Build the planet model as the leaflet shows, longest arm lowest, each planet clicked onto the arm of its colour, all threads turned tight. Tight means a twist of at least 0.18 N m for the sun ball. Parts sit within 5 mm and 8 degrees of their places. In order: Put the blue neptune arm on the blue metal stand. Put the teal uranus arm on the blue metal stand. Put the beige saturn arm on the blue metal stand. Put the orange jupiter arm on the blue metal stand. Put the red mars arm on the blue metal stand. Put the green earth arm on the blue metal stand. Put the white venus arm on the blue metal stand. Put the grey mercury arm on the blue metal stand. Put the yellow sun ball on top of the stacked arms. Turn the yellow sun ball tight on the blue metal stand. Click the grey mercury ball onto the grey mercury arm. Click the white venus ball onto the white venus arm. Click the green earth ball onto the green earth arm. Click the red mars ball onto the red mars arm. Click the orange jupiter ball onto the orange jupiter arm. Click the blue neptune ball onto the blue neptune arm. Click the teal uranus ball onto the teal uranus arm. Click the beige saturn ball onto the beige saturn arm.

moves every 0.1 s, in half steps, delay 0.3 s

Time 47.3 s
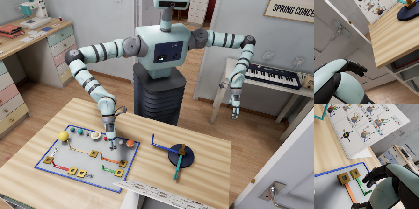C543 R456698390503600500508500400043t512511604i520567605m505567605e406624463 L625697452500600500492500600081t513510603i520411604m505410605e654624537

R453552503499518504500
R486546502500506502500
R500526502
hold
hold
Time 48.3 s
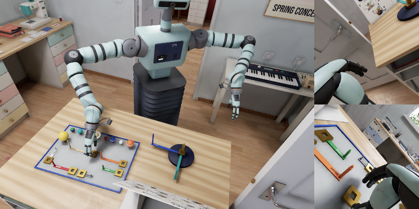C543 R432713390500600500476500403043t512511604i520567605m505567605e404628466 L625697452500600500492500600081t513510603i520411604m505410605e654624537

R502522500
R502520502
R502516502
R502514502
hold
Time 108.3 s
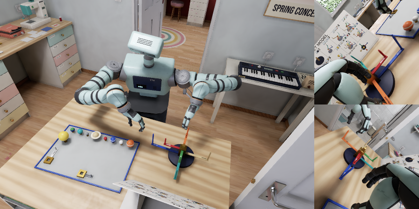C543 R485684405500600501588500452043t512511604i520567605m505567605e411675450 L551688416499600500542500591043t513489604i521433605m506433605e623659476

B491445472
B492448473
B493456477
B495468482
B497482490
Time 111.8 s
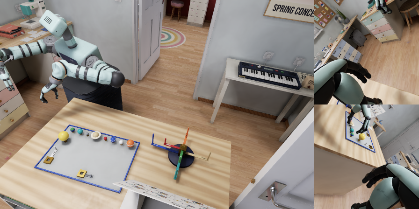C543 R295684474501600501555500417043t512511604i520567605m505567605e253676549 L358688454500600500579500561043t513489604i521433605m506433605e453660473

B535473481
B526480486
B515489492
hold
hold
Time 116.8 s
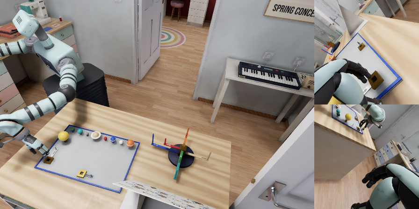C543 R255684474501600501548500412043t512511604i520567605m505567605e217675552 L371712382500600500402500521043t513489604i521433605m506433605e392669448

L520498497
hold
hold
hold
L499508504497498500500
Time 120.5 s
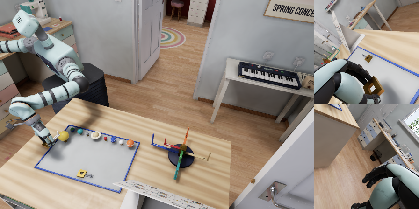C543 R227689490502600500512499401043t512511604i520567605m505567605e207677574 L382697390500600498414501551029t513481604i520440605m506440605e409660457

R399514559500540503500 L520460573503568500500
R399516559500540500500 L520458573503568500500
R399514559500540500500 L521460571502566501500e545500595
R402514559502540501500 L519462570502566501500e544520584
R401516557502540501500 L517466561502558501500e533528566
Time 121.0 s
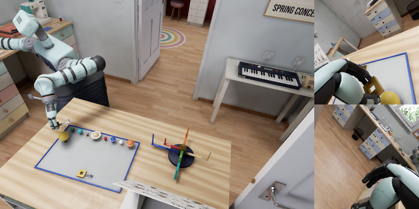C543 R199694505501600499474500404043t512511604i520567605m505567605e204677595 L387686409501600499462501593029t513481604i520440605m506440605e428644485

R401516557500540503500 L515472549502546501500e522528547
R401516557500540503500 L510480533502532501500e515524527
R401514557502538501500 L507486520502522501500e510518510
R405514555502538501500 L504492511e504510501
R413514551500536503500
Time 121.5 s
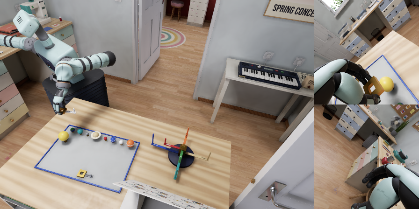C543 R172699521501600499439500420043t512511604i520567605m505567605e205676608 L391678426500600499513501599029t513481604i520440605m506440605e438648507

R432510539500528503500
R457504527500518503500
R480500513
R495498504502502501500
hold
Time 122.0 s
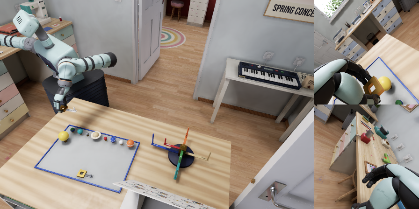C543 R149703534501600500418500443043t512511604i520567605m505567605e205676610 L391677427500600500520500598029t513481604i520440605m506440605e439651509

hold
hold
hold
R503498500
L503498500
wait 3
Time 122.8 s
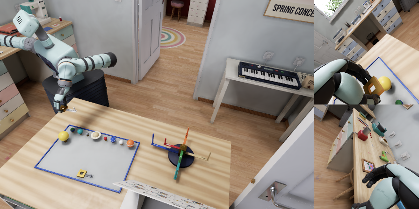C543 R147703535500600500417500444043t512511604i520567605m505567605e205676609 L391677427500600500520500598029t513481604i520440605m506440605e439651509

B498502501
B491509506
B482518512
B473526518
B466533523
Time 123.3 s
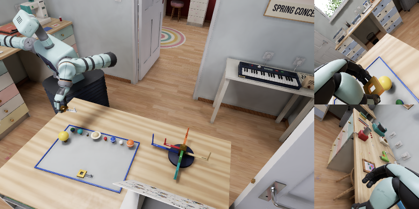C543 R148704534500600500417501444043t512511604i520567605m505567605e206676609 L392677427500600500519500598029t513481604i520440605m506440605e440651509

B460538526
B457541528
L499496501 B456542529
B457541528
B461538526
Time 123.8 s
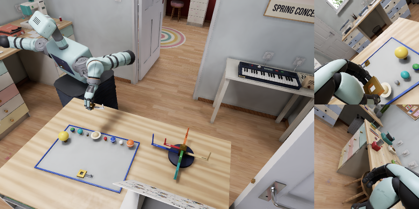C543 R177703522500600500422500437043t512511604i520567605m505567605e225676602 L430677435499600500511500599029t513481604i520440605m506440605e466651519

B467532522
B474525517
L491494502 B483516512
B493508506
B500508504
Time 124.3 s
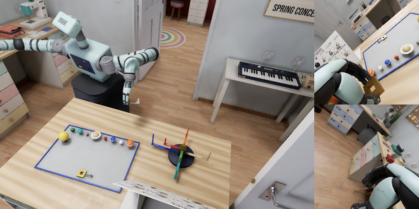C543 R213702510499600501428500430043t512511604i520567605m505567605e254676593 L473678448499600500502500600029t513481604i520440605m506440605e502651535

B504518509
L506500498500500500500 B505531516
B507543522
B508552527
B508558530
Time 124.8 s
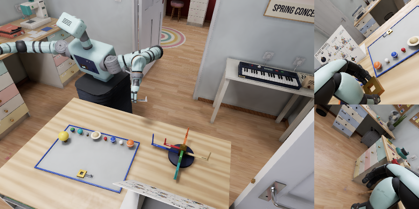C543 R221705501501600500431501428043t512511604i520567605m505567605e263677587 L483676449501600499498501600029t513481604i520440605m506440605e513651538

B509559531
B509555529
B507549526
B506540521
B504528515
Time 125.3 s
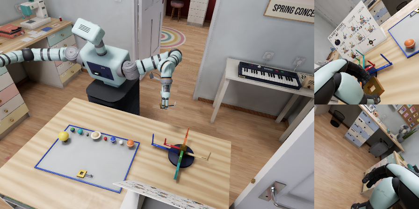C543 R262703461500600501440500420043t512511604i520567605m505567605e292676550 L529678439500600500487500599029t513481604i520440605m506440605e547651532

B502514507
B501508504
B502516508
B502529515
B503542522
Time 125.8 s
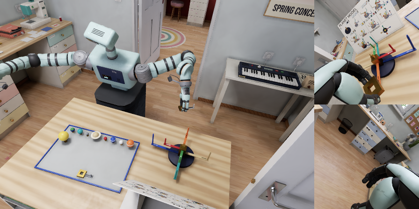C543 R279702447499600501444500417043t512511604i520567605m505567605e305676538 L547678438500600500482500598029t513481604i520440605m506440605e559651532

B504552527
B504557530
B504558530
B504556529
B503550526
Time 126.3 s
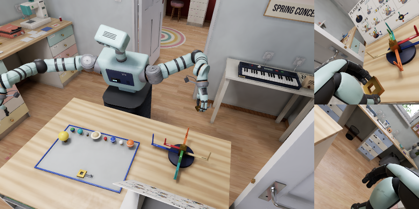C543 R308703426499600501450500413043t512511604i520567605m505567605e323676521 L575678438500600500474500597029t513481604i520440605m506440605e578651532

B502539521
B502527514
B501513507
B502509505
B505516509
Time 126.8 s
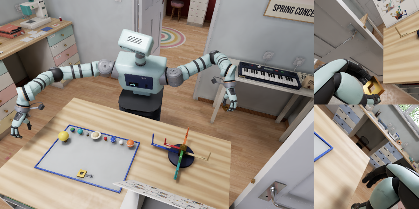C543 R347702405499600501459500409043t512511604i520567605m505567605e354676500 L612678442499600500465500594029t513481604i520440605m506440605e606651536

B508529516
B511542523
B513551528
B514556531
B514557532
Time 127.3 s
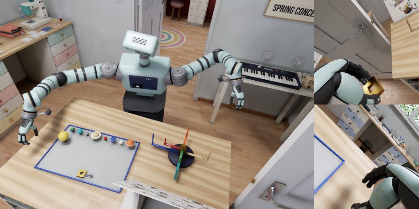C543 R361704395501600500463500407043t512511604i520567605m505567605e366676490 L624676444501600500461501592029t513481604i520440605m506440605e617651537

B513554530
L495494505 B512547526
B510537521
B507525515
hold
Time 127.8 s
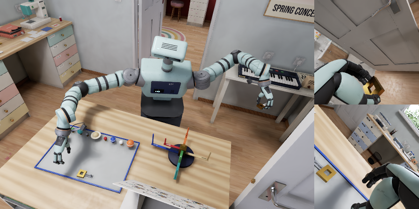C543 R410703370499600500474500403043t512511604i520567605m505567605e402676466 L666678449500600500451500587029t513481604i520440605m506440605e645651541

hold
hold
hold
hold
hold
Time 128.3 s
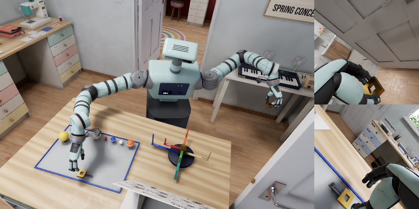C543 R424703364500600500477500403043t512511604i520567605m505567605e416676458 L676677452500600500448501585029t513481604i520440605m506440605e656651544

hold
hold
hold
hold
R502518498
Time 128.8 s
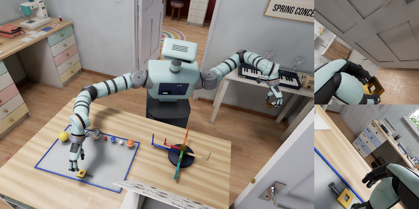C543 R425703364500600500477500403043t512511604i520567605m505567605e416676458 L677677451500600500448500585029t513481604i520440605m506440605e656651544

R501538494
R499542496
R498536500
R498520502
hold
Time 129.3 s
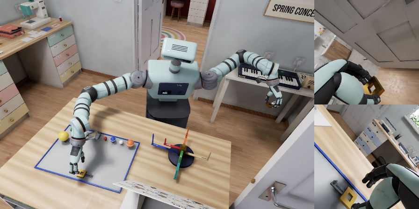C543 R424709363500600501477500403043t512511604i520567605m505567605e417678457 L677677451500600500448500585029t513481604i520440605m506440605e656651544

hold
hold
R500512502
R500526502498502498500
R500528502
R499522504
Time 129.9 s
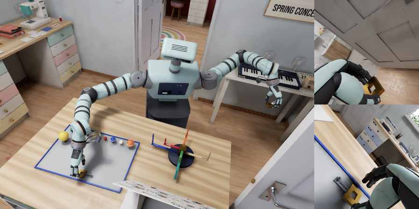C543 R424713363500600500477500403043t512511604i520567605m505567605e416681458 L677677452500600500448500585029t513481604i520440605m506440605e656651544

R501512508
R502502512
R502498510
hold
R498500502
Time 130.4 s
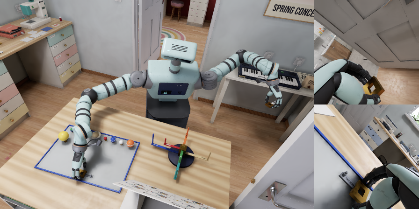C543 R424720363500600499476500403043t512511604i520567605m505567605e416683459 L677677451500600500448500585029t513481604i520440605m506440605e656651544

R498502502
hold
R500498502
hold
hold
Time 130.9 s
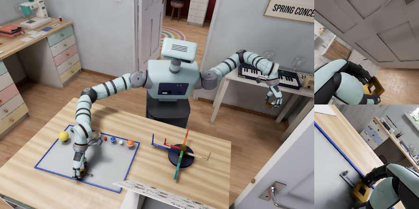C543 R424720364500600499476499403043t512511604i520567605m505567605e415683460 L677677451500600500448500585029t513481604i520440605m506440605e656651544

Rt500505500i500495500m500496500
hold
Rt500505500i500495500m500496500
Rt500505500i500495500m500496500
Rt500504500i500495500m500496500
Rt500504500i500494500m500496500
Rt500501500i500499500m500501500
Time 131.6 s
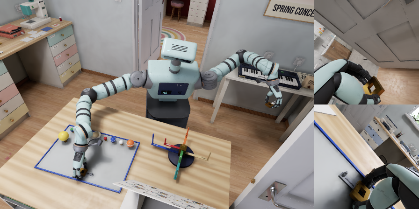C543 R424721364500600499476500403034t512516604i520562605m505563605e415683460 L677677451500600500448500585029t513481604i520440605m506440605e656651544

Rt501508498i499496499m500498499
Rt502516496i499493498m500495498 Lt503481495i499510498m499510497
Rt502520495i499490498m500491498
hold
Ri499489497
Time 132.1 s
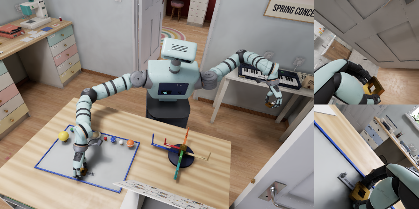C543 R424720364500600499476500403031t512517604i520560606m505561605e415683460 L677677451500600500448500585029t513481604i520440605m506440605e656651544

Rm499491497
hold
hold
R500474502 L476500492500504500500t500481495
R500454502 L450502482500510500500
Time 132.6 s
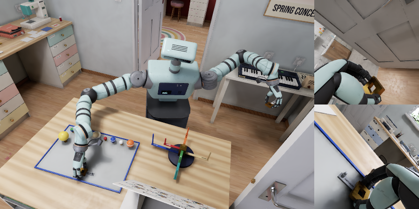C543 R424721364500600499476500403029t513518604i520559605m505560605e415683460 L677677451500600500448500585029t515481605i520440606m505440605e656651544

R498450502 L426504470500514500500
R498456502 L404506459500518500500e522492460
R500472502 L393508455500520502500e527494447
L390508452498522502500e527492434
L390508452498522500500e529494420
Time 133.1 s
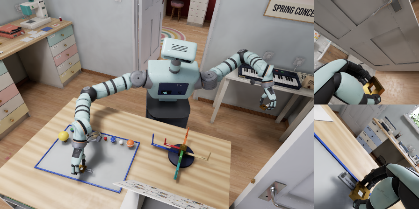C543 R424712364500600499476499403029t513518604i520559605m505560605e415680460 L664678446501600500455500589029t514481605i520440606m505440605e657649541

L391508454500522500500e533498405
L389508454500522502500e532504389
L389508454498522502500
L391508454498522502500
L391508454500522502500
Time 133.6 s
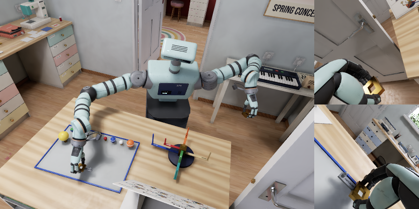C543 R424710364500600499476500403029t513518604i520559605m505560605e415679459 L634682432501600500474500596029t514481605i520440606m505440605e665648522

L389508454500522502500t499481495e484530346
L389508454498522502500
L389506454498522500500
L391508454498520500500
L391508454498520502500
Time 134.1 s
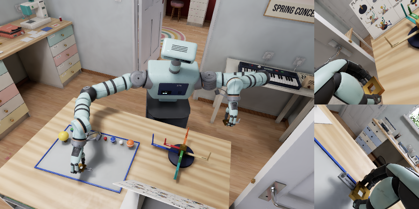C543 R424711364500600499476500403029t513518604i520559605m505560605e415679459 L603685419500600501494499600029t513481605i520440606m505440605e667654484

L393508453498522502500
L393508453498522500500
L393508455498522500500
L395508457498520502500
L404508459498518502500
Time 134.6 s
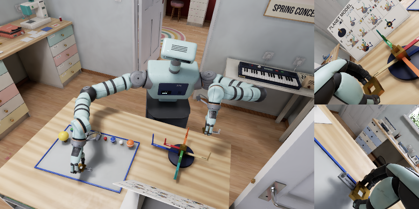C543 R424711364500600499476500403029t513518604i520559605m505560605e415679460 L573688405500600501514499599029t512481604i520440606m505440605e649658451

L428506468496516503500
L454502479496510503500
L482498491498504502500t502481495
L500496498
hold
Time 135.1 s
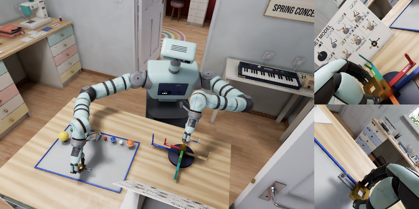C543 R424711364500600500476500403029t513518604i520559605m505560605e415679460 L547691394500600501531499595029t512481604i520440606m505440605e627663435

hold
hold
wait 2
R505494503 L505496503
hold
hold
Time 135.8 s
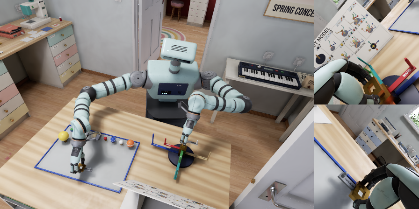C543 R424711364500600499476500403029t513518604i520559605m505560605e415679460 L546691393500600500532500595029t513481605i520440606m505440605e624664434

Rt501519495m500492498 L502496502
hold
L504502497
L507510491498502500500
L506516489e499530496
L505518493
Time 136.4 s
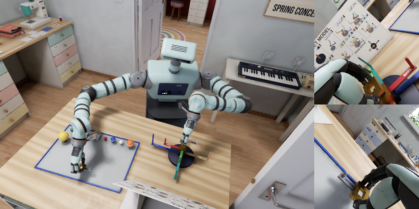C543 R424710364500600499476500403029t512518604i520559605m505560605e415679460 L546691393500600500531500595029t513481605i520440606m505440605e625664434

L504518499
L503514504
L503512504
L502510502
L502508502
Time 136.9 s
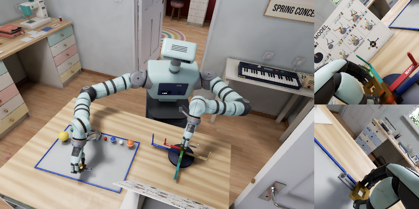C543 R424711364500600499476500403029t512518604i520559605m505560605e415679460 L547696391500600500532500595029t513481605i520440606m505440605e625669433

hold
hold
hold
L503506504
L503516504
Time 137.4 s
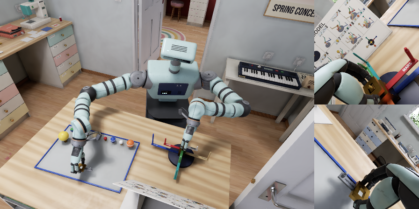C543 R424711364500600499476500403029t512518604i520559605m505560605e415679460 L547699391500600500532500595029t513481605i520440606m505440605e625671433

L502512502
hold
hold
Lt501486496i499507498m500507497
Lt500495499i500503499m500503499
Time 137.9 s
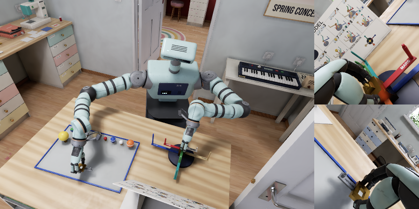C543 R424711364500600499476500403029t512518604i520559605m505560605e415679460 L547702391500600500532500595029t513482604i520440605m505440605e626673433

Lt500501500i500499500m500499500
Lt500501500
Lt500501500i500498500m500498500
Lt500502500i500497500m500497500
Lt500505500i500494500m500494500
Lt500506500
Lt500504500
Rt503519495i498489497m500491497
R505494503 L501492504
R526488508500492500500 L501472504
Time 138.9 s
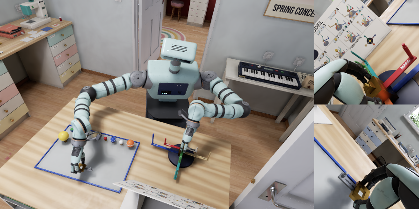C543 R424710364500600499476500403029t512518604i520559605m505560605e415679460 L547702391500600500532500595042t513488605i520433606m505433605e626673433

R555482515500482500500 L509454505
R585474522500470500500 L537452516
R608468526500462500500 L570460531500498500500
R620464528500460500500 L596480541500496500500
R624464528500458500500 L609502544500496500500
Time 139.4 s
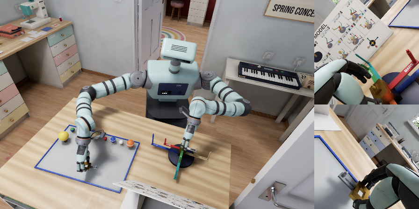C543 R432709366500600500486500401029t513518604i520559605m505560605e415679460 L548695391500600499532501595044t513489605i520433606m505432605e626669434

R624464528502458500500 L611510544502496500500
R622466528502458498500 L611512544502496500500
R622466528502458498500 L611512546502496500500
R623464530500456498500 L611510546502496498500e575498605
R623464530500456498500 L607510545504496497500
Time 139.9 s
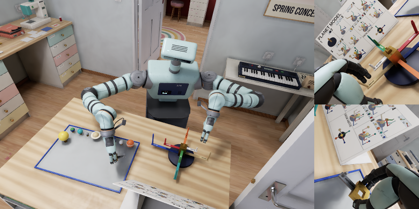C543 R465700373499600500524500403029t513518604i520559605m505560605e418678455 L575693402499600499529501596044t513489605i520433606m505432605e648667448

R622466528500458500500 L598510542504496499500
R620466526500458500500 L576506532502496500500
R620466528500458498500 L550502522
R618466529502458498500 L524500510
R618468527502458500500
